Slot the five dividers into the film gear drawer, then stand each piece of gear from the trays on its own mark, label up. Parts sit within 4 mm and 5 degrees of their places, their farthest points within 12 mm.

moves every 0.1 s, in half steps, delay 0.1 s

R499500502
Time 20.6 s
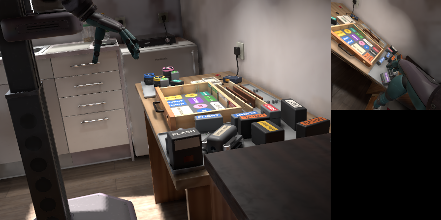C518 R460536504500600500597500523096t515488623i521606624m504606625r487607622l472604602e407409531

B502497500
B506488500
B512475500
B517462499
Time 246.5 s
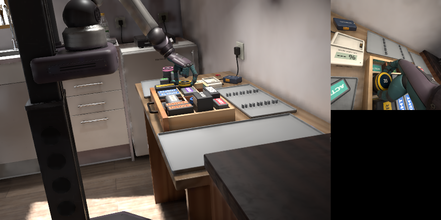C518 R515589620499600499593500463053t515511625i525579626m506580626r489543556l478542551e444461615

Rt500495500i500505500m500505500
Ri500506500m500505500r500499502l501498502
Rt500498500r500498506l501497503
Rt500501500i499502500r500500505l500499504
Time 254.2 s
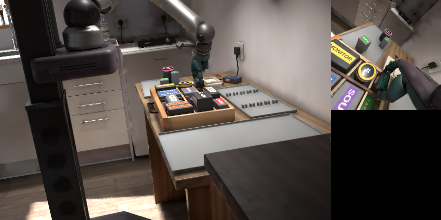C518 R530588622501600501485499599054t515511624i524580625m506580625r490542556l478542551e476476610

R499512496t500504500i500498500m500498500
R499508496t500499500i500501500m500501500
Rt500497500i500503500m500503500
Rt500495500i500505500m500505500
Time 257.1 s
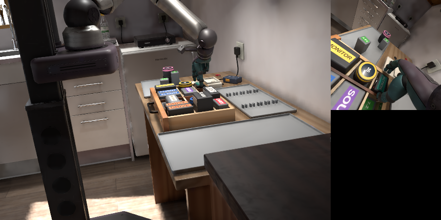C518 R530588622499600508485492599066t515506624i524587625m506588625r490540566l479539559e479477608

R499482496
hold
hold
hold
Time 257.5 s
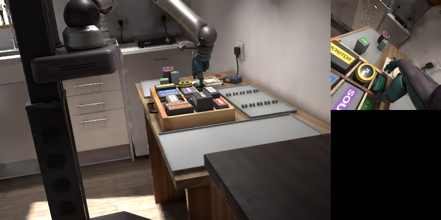C518 R530586622499600508485492599066t515506624i524587625m506588625r490540566l479539559e478475608

hold
R496484501
R492470509
R481454535500502500500
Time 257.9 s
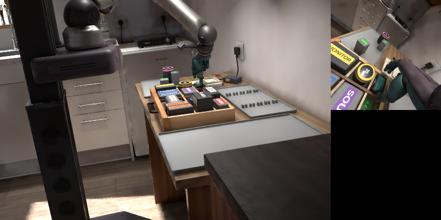C518 R530584622499600508485492599066t515506624i524587625m506588625r490540566l479539559e477474608

R466448562498504501500
R451450594498506499500e422462525
R438458616496508499500e409468529
R432466631496508499500e405476530
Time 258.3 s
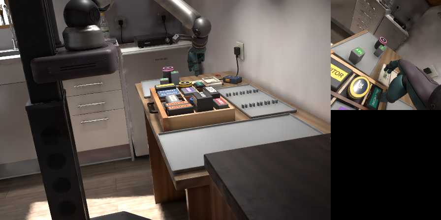C518 R525578632499600507487493599066t515506624i524587625m506588625r490540566l479539559e471469609

R430472637496508499500e408482527
R428476638496508499500e414490526
R427480641496508499500e418498526
R425486641496508499500e422508525
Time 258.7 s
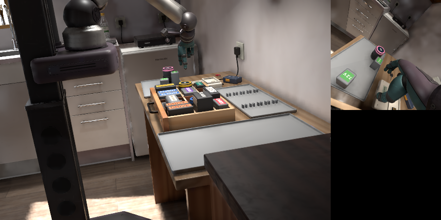C518 R515574653499600504491496600066t515506624i524587625m506588625r490540566l479539559e457466614

R427490641496508499500e428516525
R429498634496508499500e437526525
R434502624496508499500e447532524
R444510600e459536523
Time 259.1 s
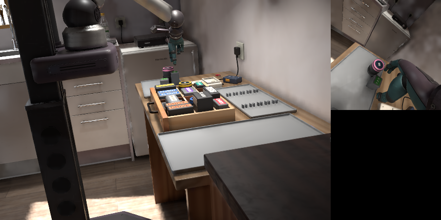C518 R504573674499600501496499600066t515506624i524587625m506588625r490540566l479539559e446467618

R458516577
R472520548500504500500
R483522528
R491516513500502500500
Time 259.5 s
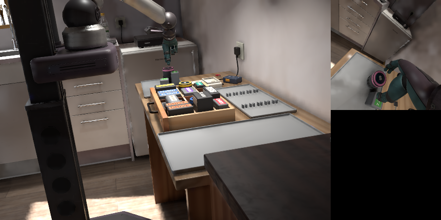C518 R497576687499600499498501600066t515506624i524587625m506588625r490540566l479539559e440473621

hold
hold
hold
hold
R497510505500498500500
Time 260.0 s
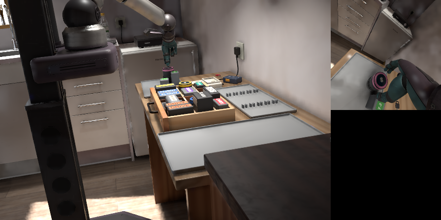C518 R497577688500600499498501600066t515506624i524587625m506588625r490540566l479539559e440475622

R495524512
R495536512500496500500
R498540507t500504500i500495500m500495500
R499532502
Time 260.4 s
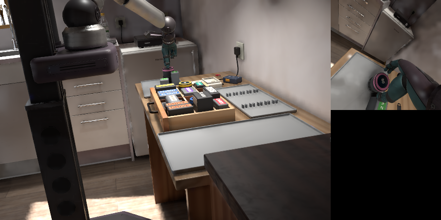C518 R497582689500600499497501600065t515507624i524586625m506587625r490540566l479539559e442478623

R499520498t500504500i500495500m500495500
R498510499t500504500i500495500m500495500
Rt500504500i500495500m500495500
Rt500504500i500495500m500495500
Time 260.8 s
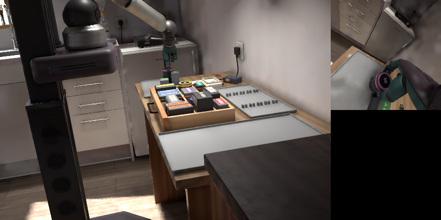C518 R497585690500600499497501600054t515511625i524580626m506580625r490540566l479539559e442480623

Rt500503500i500499500m500499500
Rt501509499i500497499m500497499r500500498l500501499
Rt501516498i499494499m500495498r500500497l500500497
R499496498t501517498m500494499l501500497
R499482498t501517498i499492499m500492499r500500497l501500497
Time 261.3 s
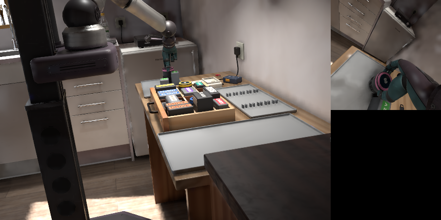C518 R497585689500600499497501600052t515512624i524579625m506580625r490540563l479539557e442480623

R499464498i499491499m500491499r500500497l501501498
R498432499l500500498
R499404496r500500497l500500498
R500374485500502500500
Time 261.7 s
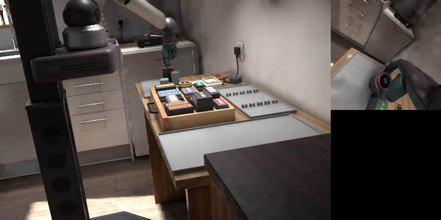C518 R497577690500600499496501600052t515512624i523579625m506580625r490540560l479539554e441475622

R507362467500506500500r500501497l500501498
R513382430500510500500
R522416391500516500500e476416455
R529456358500520500500t500517498r499501498l500501499e485428456
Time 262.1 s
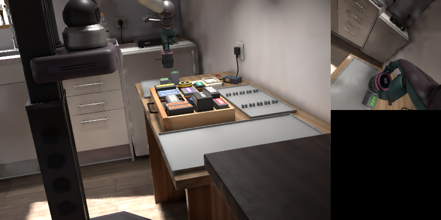C518 R498559682500600500501500600052t515512624i523579625m506580625r491541558l479540552e437462616

R533480342500524500500
R533494336500524500500
R532500334498524501500
R532504332498524501500t501517498r500502499l500501499e518460468
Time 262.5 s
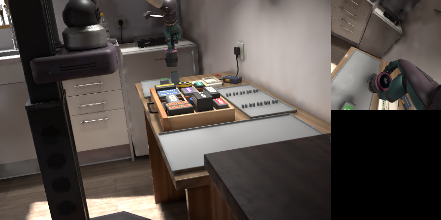C518 R504557658500600500513500599052t515512624i523579625m506580625r490542556l478541552e437452609

R532504332498524501500e521466471
R534504332498524501500e526472474
R532502334500524500500e534476473
R534502333498526501500e541480475
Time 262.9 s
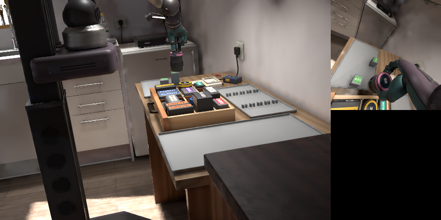C518 R509558632500600499526501597052t515512624i523579625m506580625r490543556l478542551e441447605

R532502334500526500500e548486478
R532504334498524501500
R532506334500524500500
R532512334498524501500e578508481
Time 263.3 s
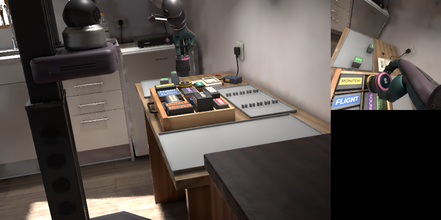C518 R514559610499600499537501593052t515512624i523579625m506580625r490543556l478542551e447445602

R531516338500524500500e587518483
R527524352498522501500e588530488
R523532374500518500500
R517536409498514501500
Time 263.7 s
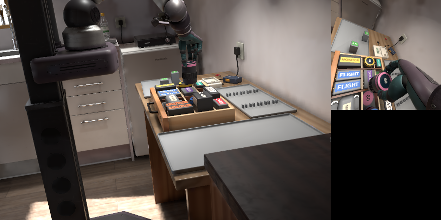C518 R519562584499600499549501587052t515512624i523579625m506580625r490543556l478542551e463448599

R508536443
R504526472
hold
hold
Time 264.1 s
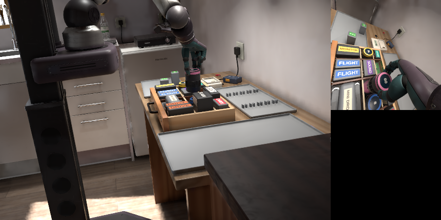C518 R521567578499600499552502585052t515512624i523579625m506580625r490543556l478542551e470453599

R499500496
hold
hold
R496510499501500498500
R494522502501498496500
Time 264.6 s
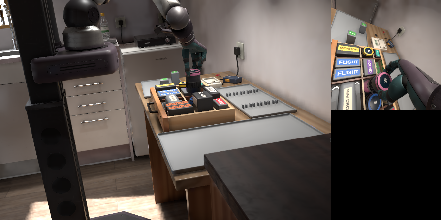C518 R521568577499600499552501585052t515512624i523579625m506580625r490543556l478542551e470453599

R494542502
R496554501499498496500
R498560501e533556519
R498560499e533558519
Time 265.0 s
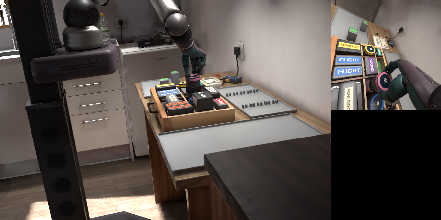C518 R520575578501600499552501586052t515512624i523579625m506580625r490543556l478542551e474459601

R498552499
R498540499t501513499i500494500m500493499
R498526499t500504500i500498500m500498500
R498514499t500499500i500501500m500501500
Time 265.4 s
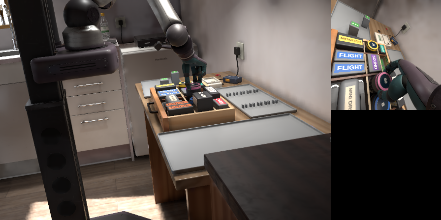C518 R520583578501600498551501586053t515512624i524579625m507580626r490543556l478542551e478465603

R499506498t500497500i500503500m500503500
Rt500496500i500505500m500505500
hold
hold
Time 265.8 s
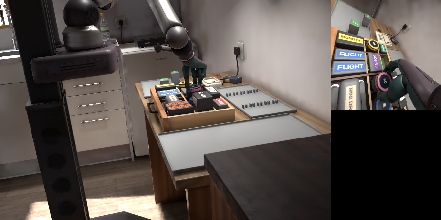C518 R520583578501600498552501586062t515508624i524584625m507585626r490543556l478542551e479466603

Rr500498504l500498503
Ri500501500l500499503
R498496499t500501500r500498507l501498506
R498484499r500500504l501499503
R497468503r500500504
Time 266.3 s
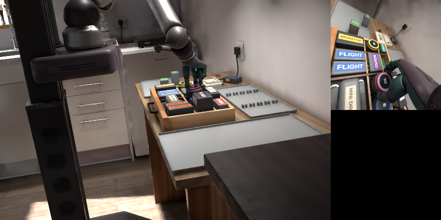C518 R520583578501600498552501586062t515507624i524585625m507585626r490541561l478540555e478466603

R493452527500496500500r500500502l500500502
R490444559502490499500t500505500i500495500m500495500r500499503l500499504e435446505
R483450597500482500500e416450512
R479462627501476502500i500495500m500495500e410460520
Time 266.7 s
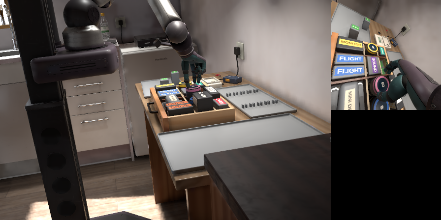C518 R519577583501600499549500587058t515510624i524583625m507583626r490540565l478539559e470458603

R476476645501474502500t500501500i500499500m500499500r500500501e413472524
R475486654501472502500t501505500i500497500m500497499r500500499l501500499e421482523
R473492656502472499500t500502500i500499500m500499500r500500501l501500500e432492522
R472496659502472499500t500505500i500497500m500496500r500500499l500500499e440500522
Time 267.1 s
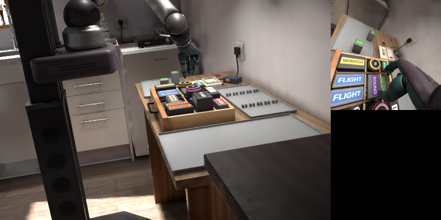C518 R516573605500600499537501593050t515514624i524579625m506579625r490540565l479539560e458455607

R472498659502472499500t500499500i499500500m500500501r500500501l500501500e448506522
R472498659500472500500t500499500i500501500m500501500l500501500e458512521
R472498659500472500500t500499500i500501500e463520523
R472500659502472501500e470526526
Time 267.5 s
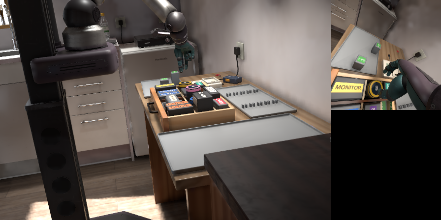C518 R513573626500600499524501597048t515515624i523578625m506578626r490540566l479539559e452456609

R471502657502472501500l500499500e477536530
R471506657502472501500
R475512649500472500500
R474518639500474500500
